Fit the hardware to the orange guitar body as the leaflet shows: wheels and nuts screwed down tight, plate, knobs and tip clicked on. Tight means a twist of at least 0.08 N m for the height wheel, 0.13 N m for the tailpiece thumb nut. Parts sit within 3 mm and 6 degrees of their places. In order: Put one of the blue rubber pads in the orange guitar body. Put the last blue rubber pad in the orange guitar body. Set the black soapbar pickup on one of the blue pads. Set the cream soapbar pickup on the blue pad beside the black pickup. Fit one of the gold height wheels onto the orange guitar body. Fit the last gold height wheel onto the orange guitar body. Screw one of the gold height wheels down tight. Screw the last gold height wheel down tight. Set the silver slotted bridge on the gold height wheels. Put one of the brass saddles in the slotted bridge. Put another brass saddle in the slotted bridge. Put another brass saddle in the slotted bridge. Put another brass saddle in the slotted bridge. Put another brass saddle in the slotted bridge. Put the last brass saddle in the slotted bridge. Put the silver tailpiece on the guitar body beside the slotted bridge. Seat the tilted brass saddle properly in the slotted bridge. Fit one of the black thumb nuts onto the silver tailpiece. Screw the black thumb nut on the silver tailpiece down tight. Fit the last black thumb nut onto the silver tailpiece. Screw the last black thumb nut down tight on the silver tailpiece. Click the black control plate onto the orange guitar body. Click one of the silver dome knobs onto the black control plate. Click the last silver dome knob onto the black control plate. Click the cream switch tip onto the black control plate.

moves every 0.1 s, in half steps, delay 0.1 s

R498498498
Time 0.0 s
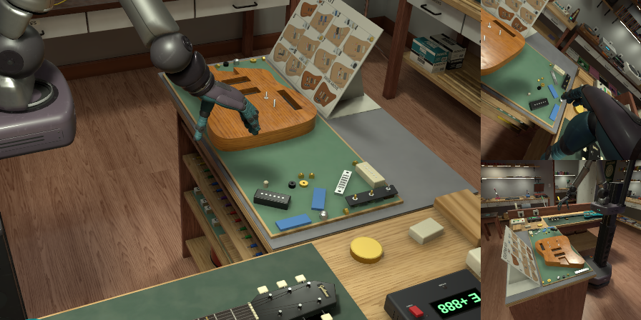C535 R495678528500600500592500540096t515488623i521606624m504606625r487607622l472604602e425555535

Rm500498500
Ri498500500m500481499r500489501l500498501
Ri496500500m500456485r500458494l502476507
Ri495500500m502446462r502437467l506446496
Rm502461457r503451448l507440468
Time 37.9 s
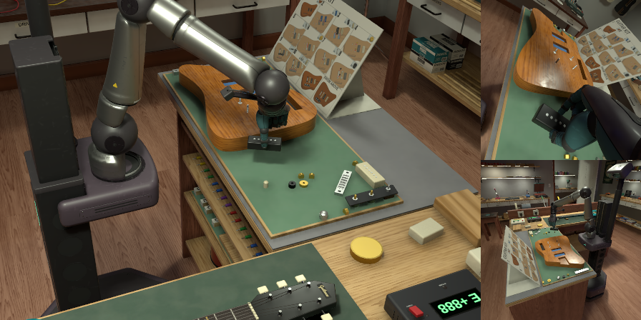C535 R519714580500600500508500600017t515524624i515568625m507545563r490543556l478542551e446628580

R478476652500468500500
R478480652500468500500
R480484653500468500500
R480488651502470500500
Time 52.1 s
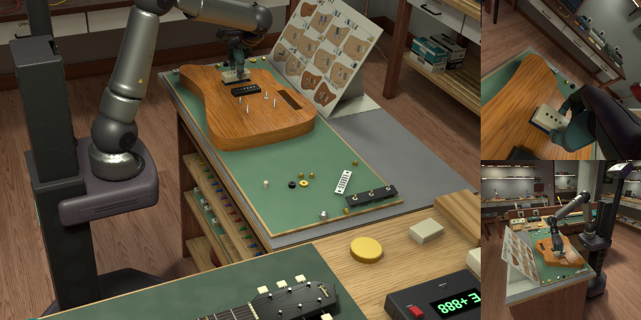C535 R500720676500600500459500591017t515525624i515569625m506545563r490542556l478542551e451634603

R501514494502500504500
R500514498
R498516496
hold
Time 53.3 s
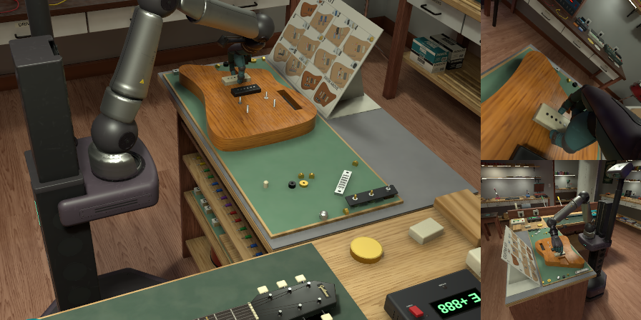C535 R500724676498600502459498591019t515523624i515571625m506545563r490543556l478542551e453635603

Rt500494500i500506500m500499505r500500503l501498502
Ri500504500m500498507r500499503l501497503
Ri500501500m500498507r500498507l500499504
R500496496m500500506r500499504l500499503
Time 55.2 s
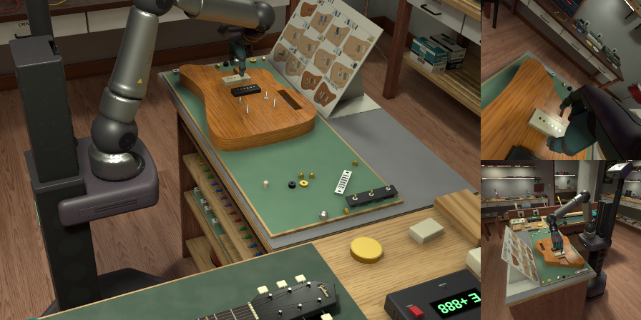C535 R500716676498600502459498591041t514509625i515587627m506544574r490541566l479539560e451633602

Rt501487498
hold
Ri500501500
hold
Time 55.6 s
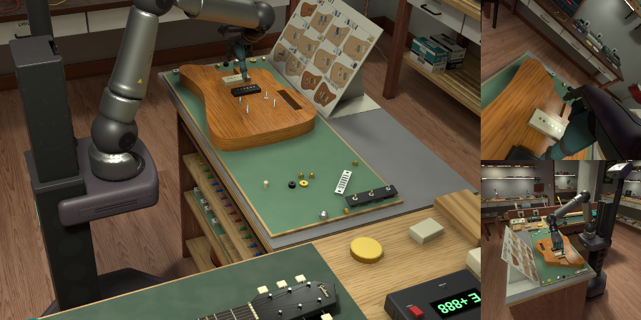C535 R500716676498600502459498591071t515488623i516606624m506544574r490541566l479539560e451633602

hold
R504494520500508500500t500514502i500488502
R511490543500516498500t500516501
R521498578500528498500t500514498i500488500
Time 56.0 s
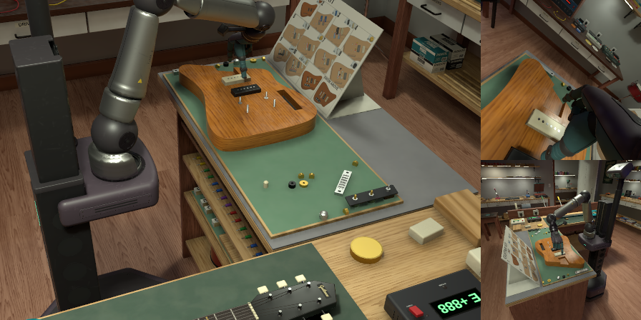C535 R501716678498600502461498592060t516496625i515598626m506544574r490541566l479539560e451633602

R528510603500540498500t499509492i499489491
R535524621500552498500t500511485i500488486
R536532631500560498500t501510485i501489484
R536538635500564498500t501511490i501490491
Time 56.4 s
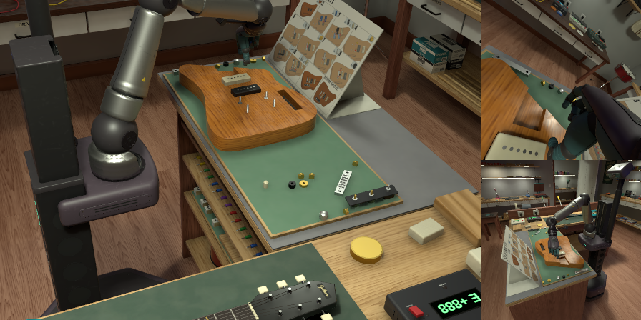C535 R506718695499600501483499599034t516513613i515581614m506544574r490541566l479539560e452637610

R536542635500566498500t501509496i501494498
R536546631500562498500t500503498i501497498
R533546621500554498500t500502499i500496499
R526546600502538498500t500501500i500496499e487580594
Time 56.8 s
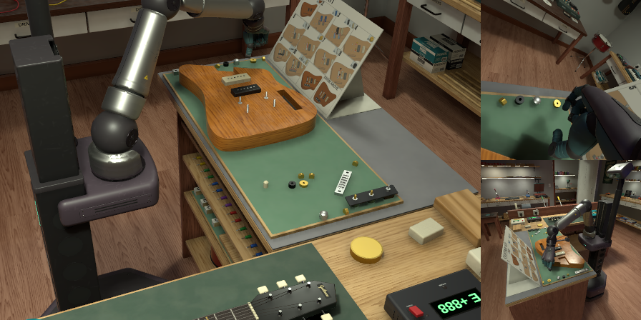C535 R512725718499600499520501598022t517521606i517573608m506544574r490541566l479539560e452647627

R519540574502524498500t500502500e489570574
R509528541t500502500i500499500
R504512518t500502499i500497499m500500499l500500499
Rt500501500i500500501m500500501l501500500
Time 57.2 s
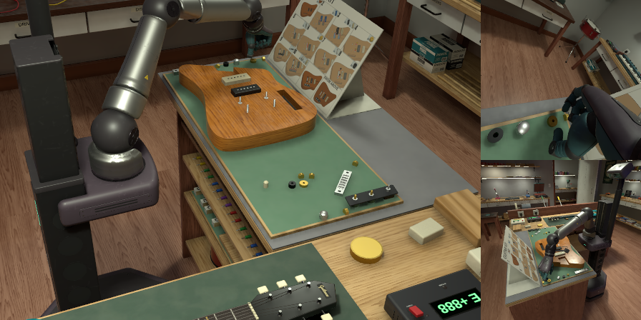C535 R515732730499600500534501594018t516524606i517570607m506544574r490541566l479539560e450658640

Ri500501500
Rm500500501
hold
R500508498
R500528498
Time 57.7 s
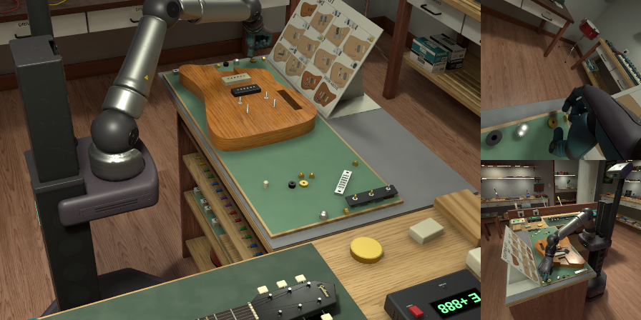C535 R515732731500600500534500594017t516524606i517570607m506544575r490541566l479539559e450659641

R500542498500502500500
R500544498
R500532498
hold
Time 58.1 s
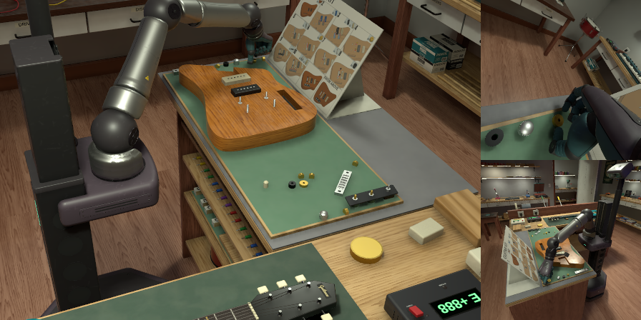C535 R515739731500600500535500594017t516524606i517570607m506544575r490541566l479539559e450661642

R500506496
hold
Ri500500501
hold
Rt501505500i500496501
hold
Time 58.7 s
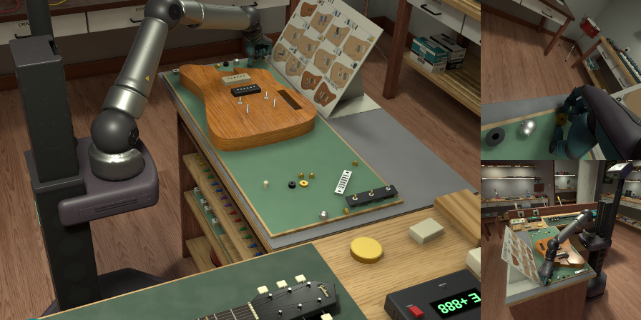C535 R515740731500600500535500594017t516524606i517570607m506544575r490541566l479539559e450661643

Ri501495500
Ri501495500
Ri500495500
Rt500501500i500495500
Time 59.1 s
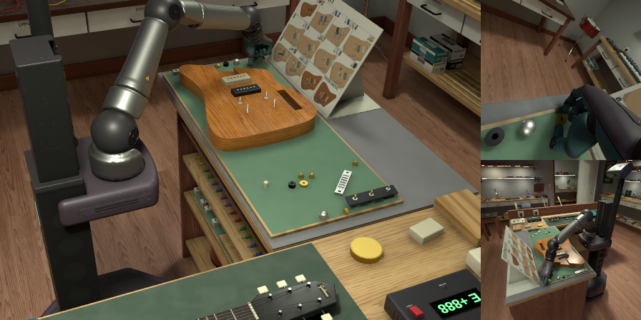C535 R515740731500600500535500594010t517529606i518565607m506544575r490541566l479539559e450661643

Rt500502500i500496500
Rt500501500i500500501
Rt500501499i500498499m500500499r500500499l500500499
Rm500500497r500500497l500500498
Rt501503499i501496499l500500497
Rm500500497r500500497
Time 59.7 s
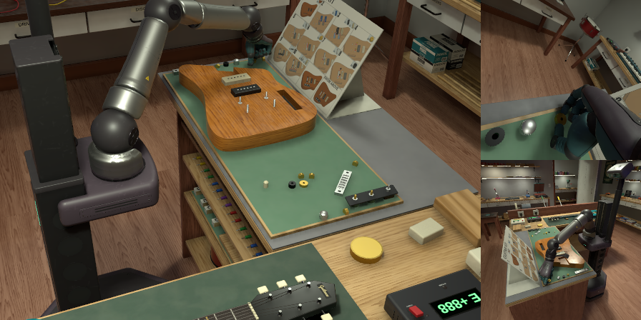C535 R515740731500600500535500594008t517530606i518563607m506544573r490541564l479539558e450661643

Rt500502499m500500497r500500497l500500498
Rm500500497l500501498
Rt500502499m500500497r500501498
Rm500500497r500501498l500501498
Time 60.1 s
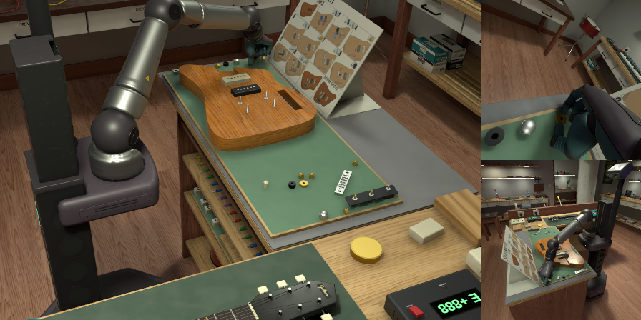C535 R515740731500600500535500594007t518531606i518562607m506544569r490541561l479540555e450661643

hold
R497488492
R496468482
R493444457
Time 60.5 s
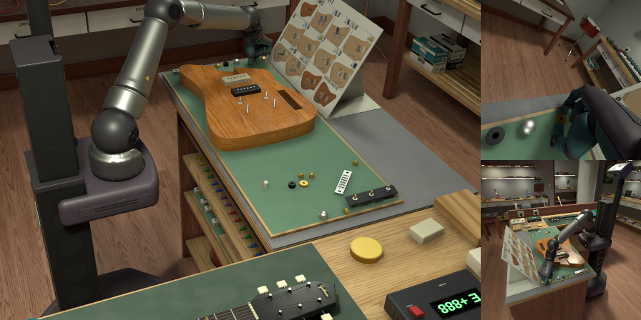C535 R515740730500600500535500594007t518531606i518562608m506544566r490542559l478540553e450661642

R488428419
R484428383
R481438357e468404399
R479450343500502500500e469410389
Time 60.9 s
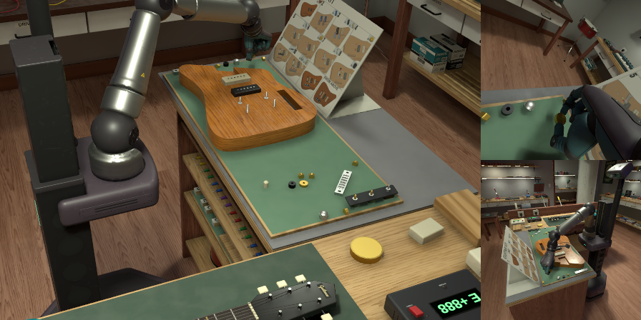C535 R513729717500600500535500594007t518531606i518562608m506544566r490542559l478540553e446651634

R479460337e468418385
R476468334e464430385
R474476334e464440385
R476482332498502502500
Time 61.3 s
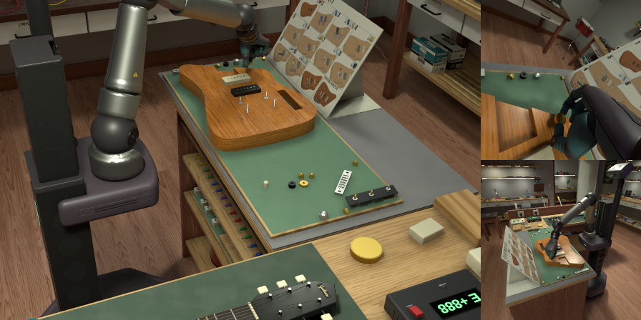C535 R510722690500600501536499593007t518531606i518562608m506544566r490542559l478540553e441636615

R476486332
R478490333
R477496338
R478502354
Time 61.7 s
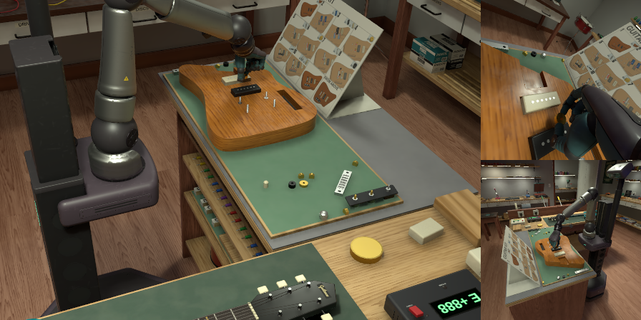C535 R507720662500600501537499593007t518531606i518562608m506544566r490542559l478540553e434628595

R482510379
R488512417
R495510456
hold
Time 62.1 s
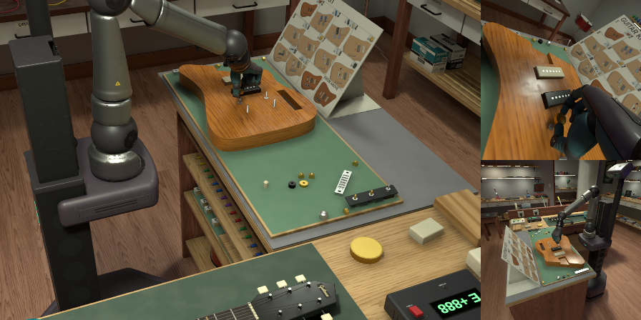C535 R504722643500600501536500593007t518531606i518562608m506544566r490542559l478540553e429626583

hold
hold
hold
R500504496
R500508496
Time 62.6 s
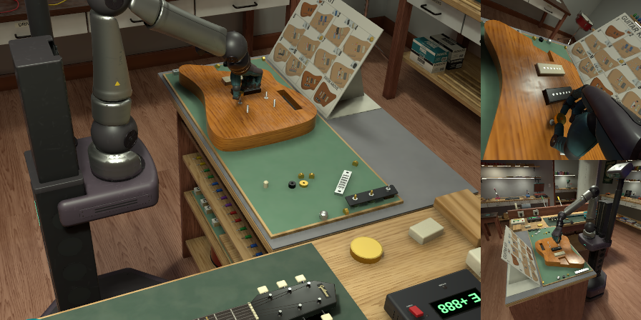C535 R504722642500600500536500593007t518531606i518562608m506544566r490542559l478540553e429626583

R500510496
R500510498
R500508498
R500508498i500496498
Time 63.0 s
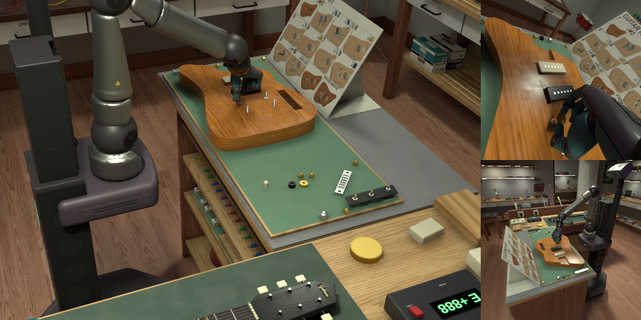C535 R504724642499600500536500593007t518531606i518562608m506544566r490542559l478540553e429626583

hold
hold
hold
hold
